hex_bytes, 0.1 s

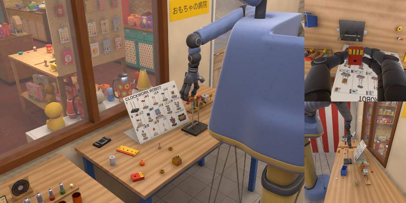R 195 769 1693, -10 99 9, -70 0 -71, 38, tips 0 -30 176, 15 31 178, -15 31 178. Base. Camera 1000, -2 42 91, 100 5 0

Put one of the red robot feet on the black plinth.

83E8027F8800800800D88800800800800800800800800800800800800
